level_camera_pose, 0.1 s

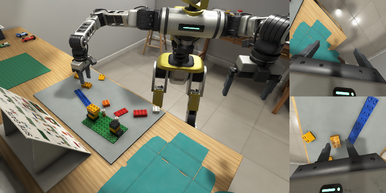R -295 589 800, 0 100 -1, -33 -1 -94, 47. L 334 374 453, 0 100 0, 99 0 -13, 110. Base. Camera 661, 2 66 75, 100 -3 0
R426647450500600499467499406047 L583594363500600500599500487110 B500500500

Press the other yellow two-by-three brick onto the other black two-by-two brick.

R425649453500600500469500405047
